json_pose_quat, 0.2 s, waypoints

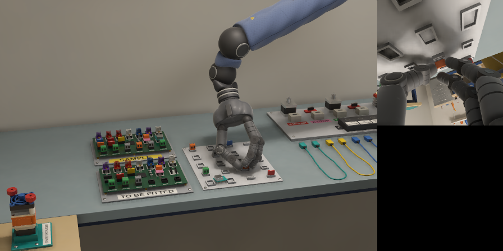R 672 -129 30, -50 46 -73, -85 -42 32, 5, tips 0 -16 176, 15 18 178, -15 5 176. Base. Camera 6 1234 774, 48 -78 -39, -85 -52 -1
{"arm": {"position": [0.672, -0.129, 0.030], "rotation": [0.046, -0.761, 0.535, 0.363], "gripper": 0.005, "thumb": [0.000, -0.016, 0.176], "index": [0.015, 0.018, 0.178], "middle": [-0.015, 0.005, 0.176]}, "base": [0.000, 0.000, 0.000]}

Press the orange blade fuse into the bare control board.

{"arm": {"rotation": [0.046, -0.762, 0.535, 0.363], "gripper": 0.000, "thumb": [0.000, -0.011, 0.174], "index": [0.015, 0.010, 0.175]}, "base": [0.000, 0.000, 0.001]}
